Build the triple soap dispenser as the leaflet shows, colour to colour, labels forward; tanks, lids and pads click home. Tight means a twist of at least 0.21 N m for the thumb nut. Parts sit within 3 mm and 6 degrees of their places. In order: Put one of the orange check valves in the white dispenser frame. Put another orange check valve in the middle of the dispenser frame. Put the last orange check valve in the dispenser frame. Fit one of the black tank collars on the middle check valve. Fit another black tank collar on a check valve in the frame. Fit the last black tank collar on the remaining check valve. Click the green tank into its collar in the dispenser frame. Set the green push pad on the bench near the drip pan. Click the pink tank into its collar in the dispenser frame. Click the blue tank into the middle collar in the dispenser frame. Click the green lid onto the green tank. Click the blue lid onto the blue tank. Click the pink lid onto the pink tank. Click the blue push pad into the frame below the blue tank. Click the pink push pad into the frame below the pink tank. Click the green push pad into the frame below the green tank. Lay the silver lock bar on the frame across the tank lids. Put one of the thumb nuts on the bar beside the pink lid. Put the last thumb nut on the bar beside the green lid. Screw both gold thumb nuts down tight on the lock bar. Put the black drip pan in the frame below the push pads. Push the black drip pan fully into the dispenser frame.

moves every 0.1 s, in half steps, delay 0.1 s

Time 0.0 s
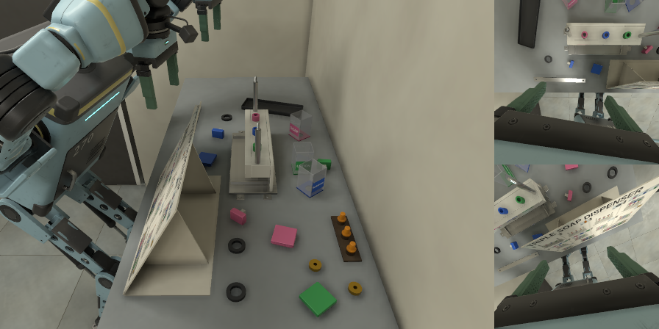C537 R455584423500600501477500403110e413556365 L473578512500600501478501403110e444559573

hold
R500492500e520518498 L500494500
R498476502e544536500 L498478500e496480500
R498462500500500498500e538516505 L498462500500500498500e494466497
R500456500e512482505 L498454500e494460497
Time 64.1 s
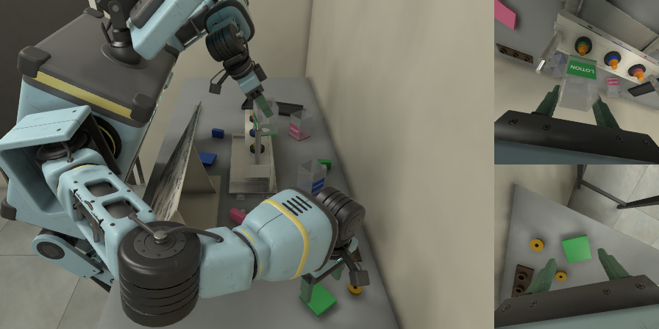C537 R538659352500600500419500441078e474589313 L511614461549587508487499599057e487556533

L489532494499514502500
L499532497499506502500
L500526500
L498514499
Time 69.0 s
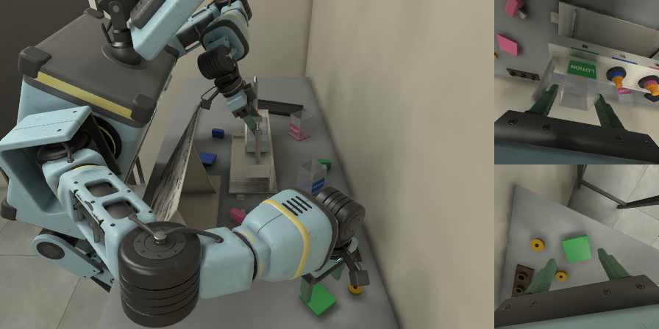C537 R538659352500600500419500441078e474589313 L507626459549587501501499600068e490563534

L517454506499488502500e485472499
L537452510499474502500
L564474517499460504500
L587500522499450504496
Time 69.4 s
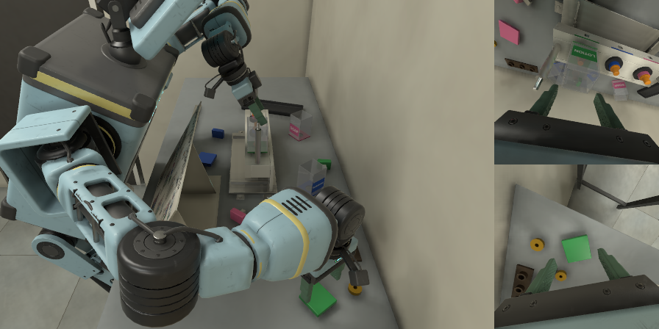C537 R538659352500600500419500441078e474589313 L511617460548587505490499600068e487558534

L597522525499444504500
L593534524499444504500e525522462
L586548521497444503500e526526458
L580560520497444503500
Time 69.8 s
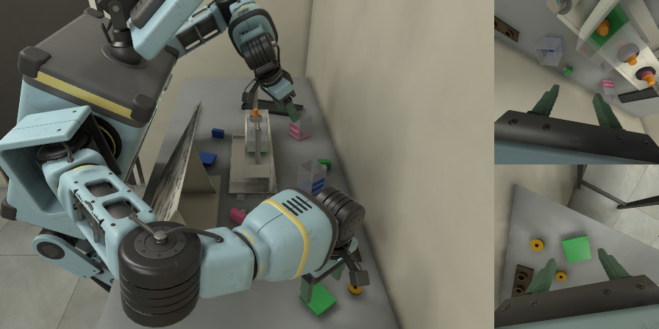C537 R538660352500600500419500441078e474589313 L531620465539589522452499588064e492562527

L574570518497444503500
L568576516495444503500
L563580514496444501500
L559582513496446501500
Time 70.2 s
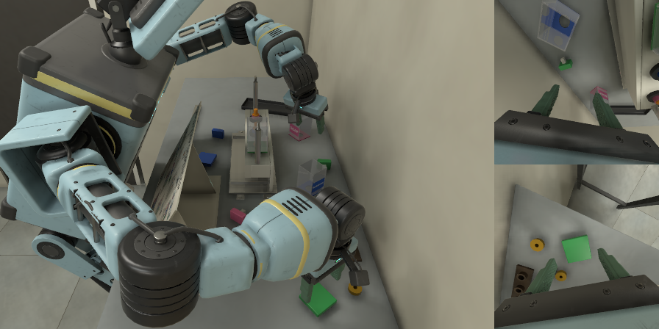C537 R538659352500600500419500441078e474589313 L548634469524591534419499559064e498572518

L553582511496448501500
L546578508496450499500e512560445
L532564506496462499500e506546456
L516546503498474499500
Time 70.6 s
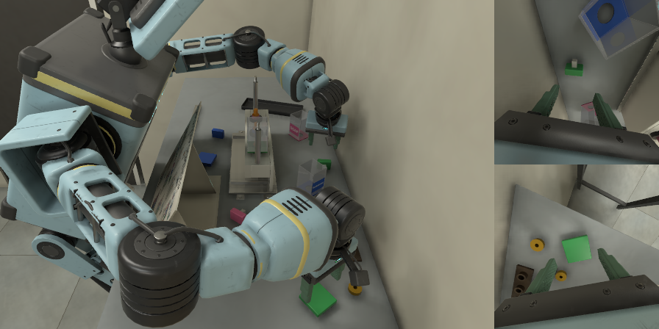C537 R538659352500600500419500441078e474589313 L559652471508592537403499522064e503586506

L506524500
L503508499499496497500
hold
hold
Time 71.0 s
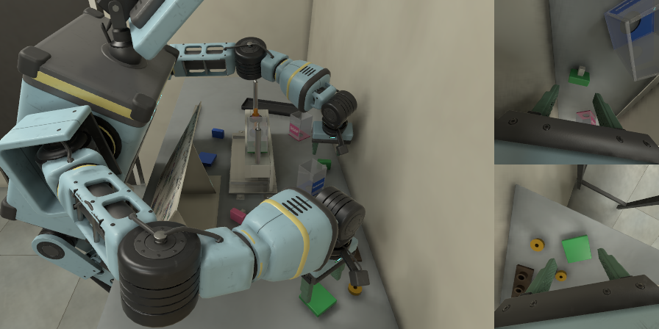C537 R538659352500600500419500441078e474589313 L562658471504593537401500510064e503591501

L500516500500502500500
L499532502501504503500
L499540502
L500540500500502500500
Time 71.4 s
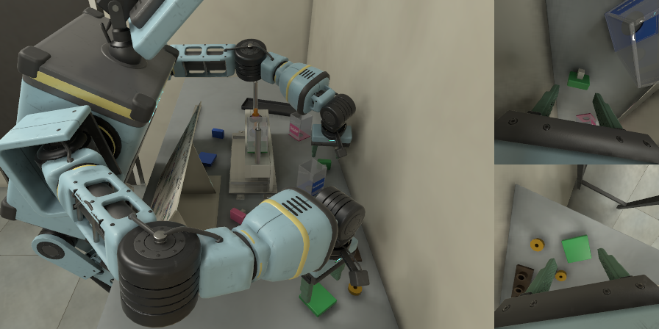C537 R538659352500600500419500441078e474589313 L562661472504593537401500511064e503593501

L500534500
L500526500
L500514500
hold
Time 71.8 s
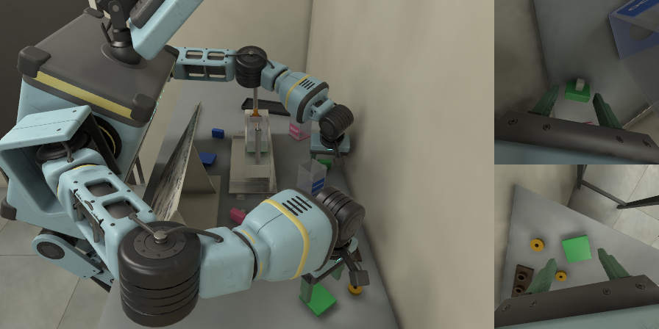C537 R538659352500600500419500441078e474589313 L562669472504593537401499512064e503598500

hold
L500500500500500500469
hold
hold
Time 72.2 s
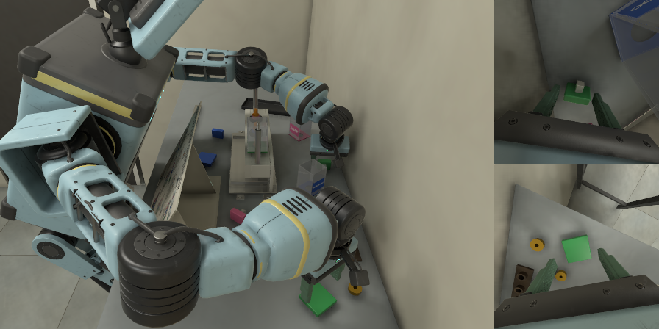C537 R538659352500600500419500441078e474589313 L562669472504593537401500512054e503598500

hold
hold
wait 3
L500480500
L499456502
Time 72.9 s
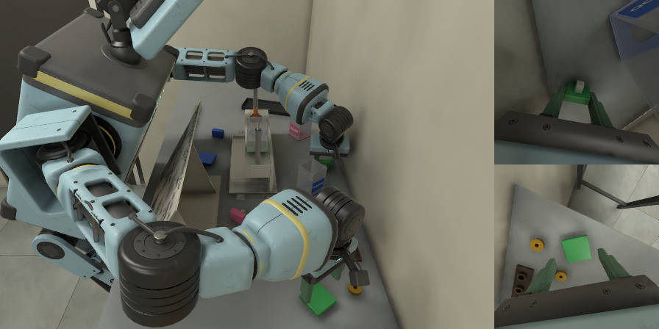C537 R538659352500600500419500441078e474589313 L562669472504593537401499512043e503598500

L498428508e501452515
L494410513
L492402525
L490406539499496502500
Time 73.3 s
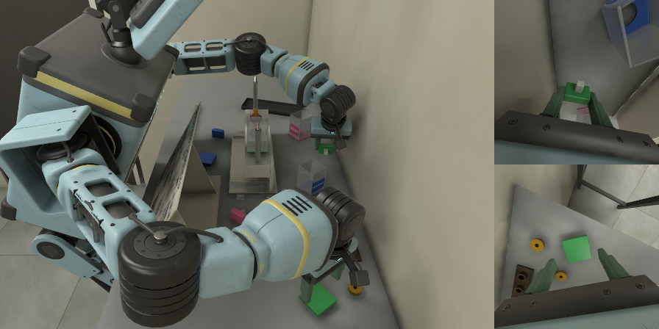C537 R538659352500600500419500441078e474589313 L561652474505593537401500512043e503589504

L484422556499476502500
L478440568500454500500e489464547
L473464577502440501500e489478547
L472482581502434501500e489492553
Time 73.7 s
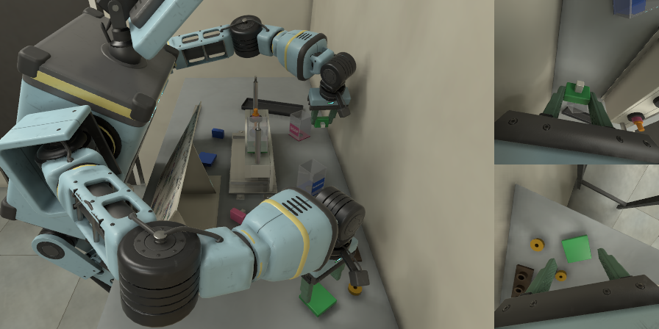C537 R538659352500600500419500441078e474589313 L557636487496593537401500488043e501579515

L469498582500432500500e487500559
L467504582500432500500e483504564
L461506580499432502500e480508567
L456508576499430502500e474508574
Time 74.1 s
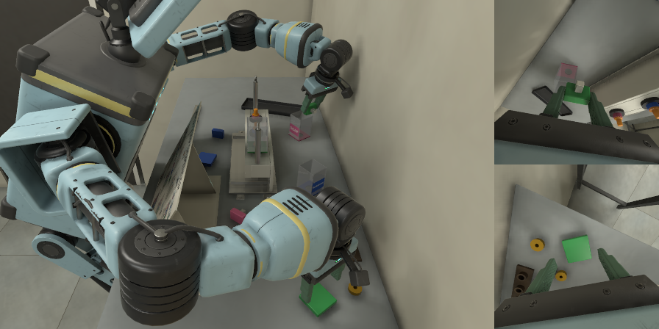C537 R538660352500600500419500441078e474588314 L550636505477593530420500440043e497578528

L452506571500430500500e466504577
Re500496500 L447508567500432500500e460504579
L442508563500432500500e450506583
L436508561500432500500e441504584
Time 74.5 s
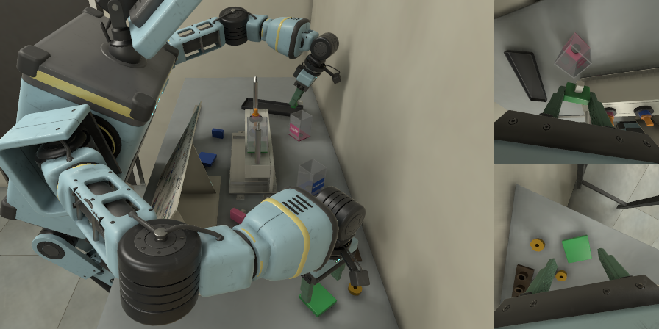C537 R538660352500600500419500441078e474588314 L539637521465593514462500408043e490579545

L433506556500432500500
L431508549499432502500
L428510546499430502500
L429510544500430500500
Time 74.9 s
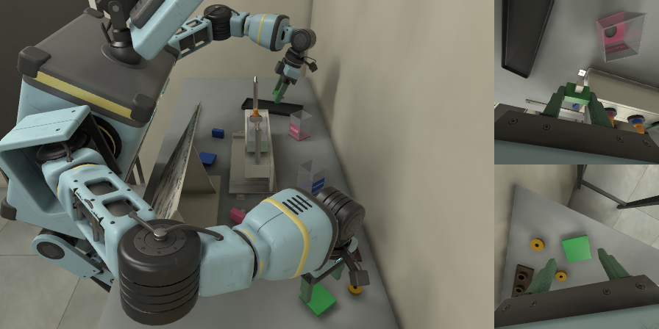C537 R538659352500600500419500441078e474588314 L524639533463593495513500401043e475581563

L428516542500432500500
L431524539500434500500e400522556
L433540539499446502500
L438554537499462502500
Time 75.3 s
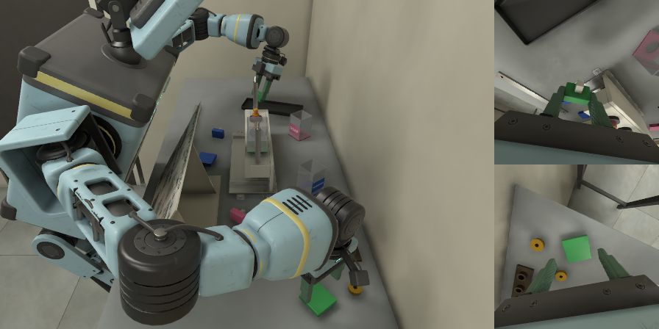C537 R538659352500600500419500441078e474588314 L508644542470593477560500420043e454586578

L450572530500480500500
R500500500 L465580522500494500500
L481568513
L492550506
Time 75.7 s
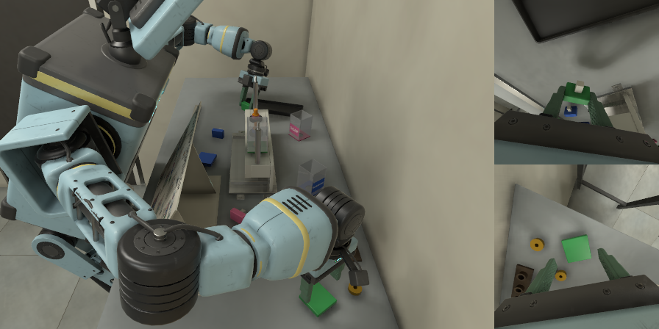C537 R538659352500600500419500441078e474588314 L498659548473592473570500429043e440593584

L497526501
hold
hold
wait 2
L502508501
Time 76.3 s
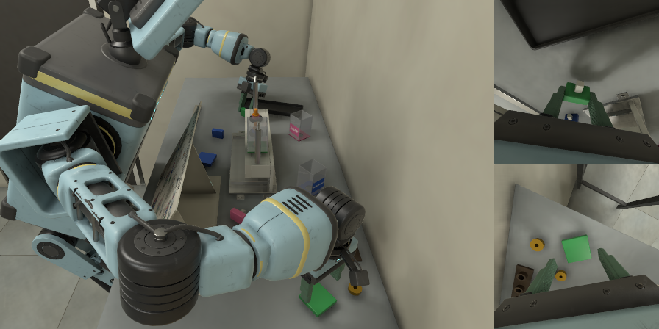C537 R538659352500600500419500441078e474588314 L497664548473592473570500429043e440595584

L500516500
L500518500
L500514500500498500500
L500512500
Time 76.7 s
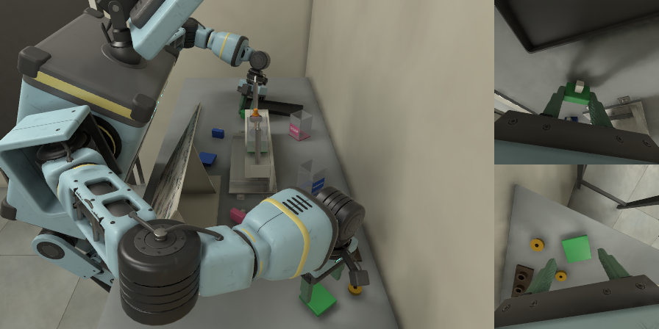C537 R538659352500600500419500441078e474588314 L497667548473592473570500429043e441595584

L500510500
L500506500
hold
hold
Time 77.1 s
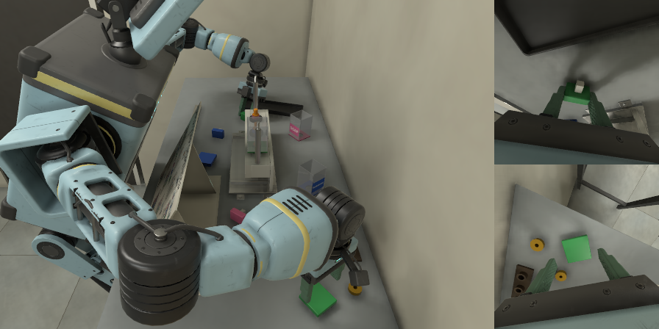C537 R538659352500600500419500441078e474588314 L497669548473592473571500429043e441595583

L500500500500500500514
hold
hold
hold
hold
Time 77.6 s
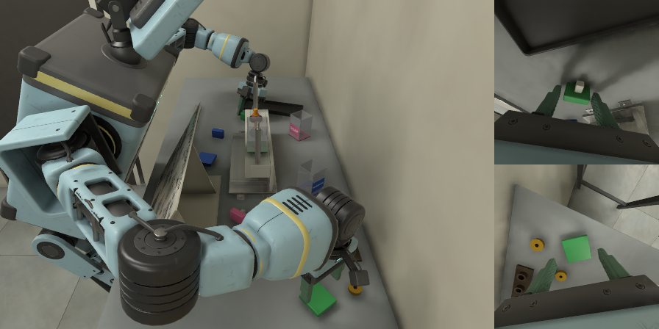C537 R538659352500600500419500441078e474588314 L497669548473592473571500429057e441595583

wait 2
L500498500
L500494500
L500480500
L500466500
L503452499503502499500
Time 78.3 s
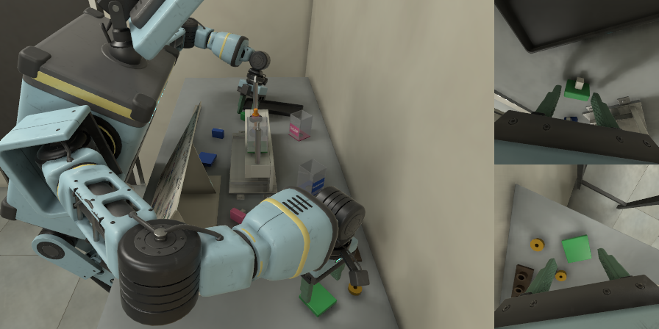C537 R538659352500600500419500441078e474588314 L497666548473592473571500429057e440595584

L508440496503502497500
L525434487506504494500e514478496
Re500494500 L545436477509506490521e537470489
L564444466509508490500e557470481
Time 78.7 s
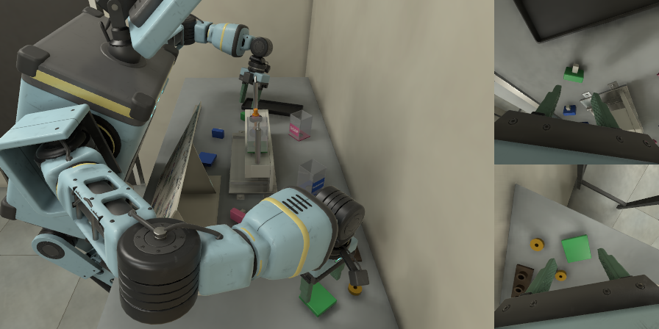C537 R538659352500600500419500441078e474588314 L501652546476594477569500427058e440592584

L572456458509508490500e567470474
L579464456510508489500e572466467
L582472455511508487500
L582480453511508487500
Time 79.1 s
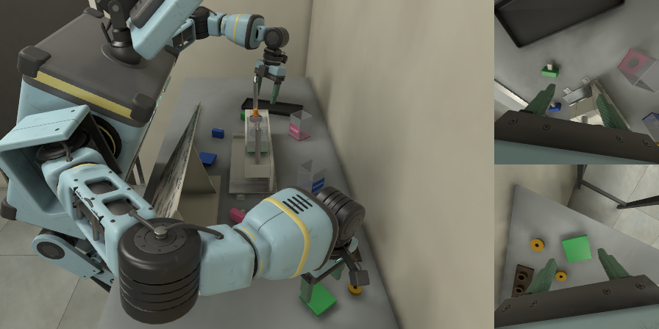C537 R538660352500600500419500441078e474588314 L518643537483598486564500423078e455585578

L583484451510508489500
L582490453508506488500
L584498454509506486500e567484444
L577516458509508486500e557490447
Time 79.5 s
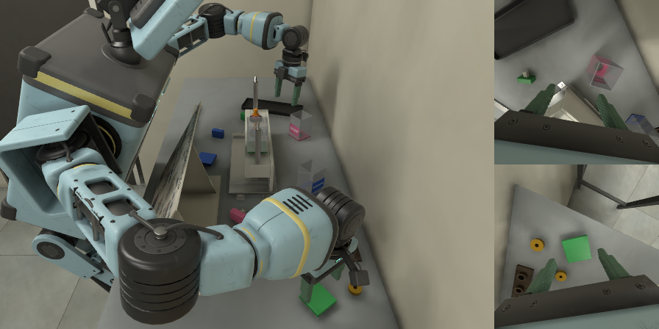C537 R538659352500600500419500441078e474588314 L536640527492599494560500420078e470581567

L562530463508508488500
L538538479507504492500
L517534493504502495500
L506520500501502496500
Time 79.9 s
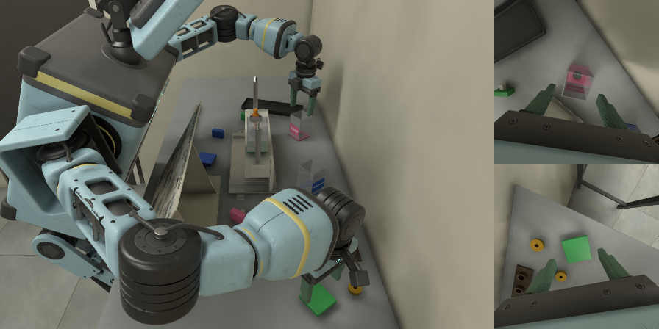C537 R538660352500600500419500441078e474588314 L548647520498600500556501417078e481581557

hold
hold
hold
L499512502
L499524502
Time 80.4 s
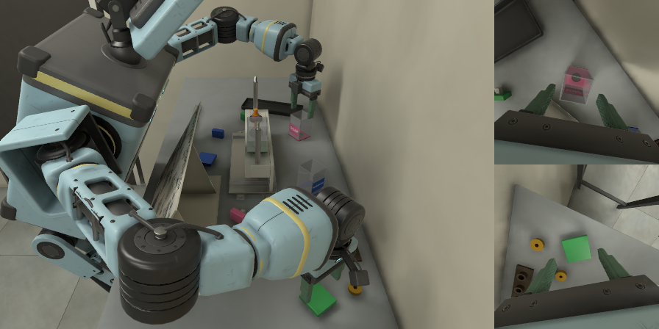C537 R538659352500600500419500441078e474588314 L548648520500600500556500417078e481582557

L499530502
L499530502
L500526500
L498520499
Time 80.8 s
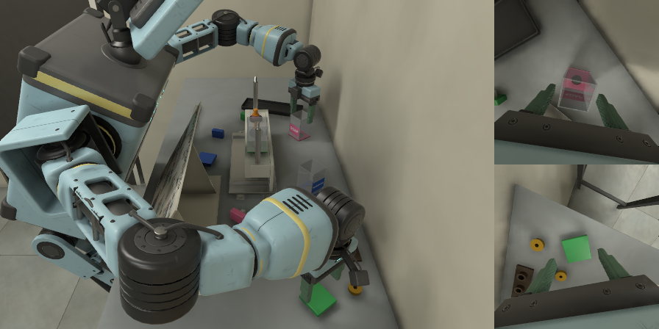C537 R538659352500600500419500441078e474588314 L548654520500600500556500417078e482585557

L500512500
hold
hold
L500500500500498500469
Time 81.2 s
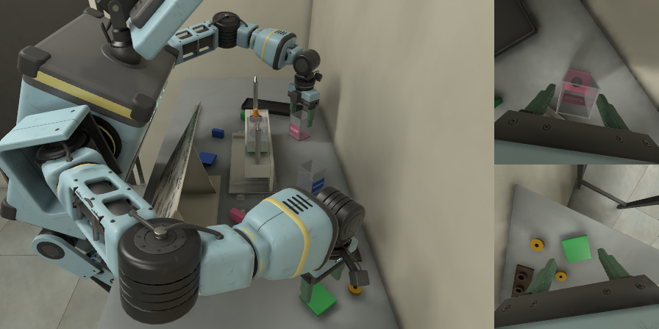C537 R538659352500600500419500441078e474588314 L548657520500600500556500417078e482586557

hold
hold
hold
hold
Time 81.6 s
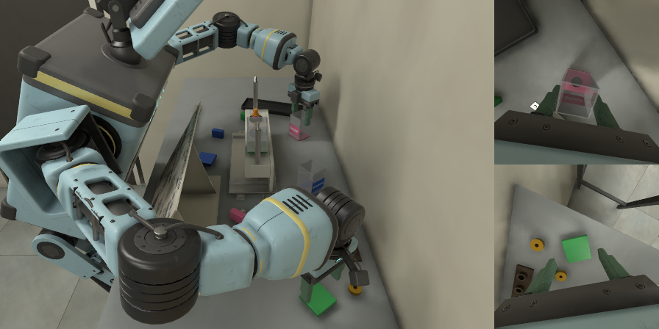C537 R538659352500600500419500441078e474588314 L548657520500600500557500417057e482586557

hold
L498480499500504500500
L498458499500508500500e495478503
L496432499500514500500e489464503
L491412495500520500500
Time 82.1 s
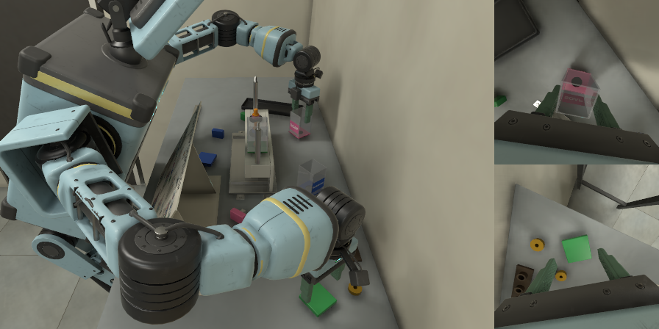C537 R538659352500600500419500441078e474588314 L548653520500600500554500416057e481584558

L482400492500524500500
L470404488500524500500
L459406483500524500500
L448414479499526502500e473462512
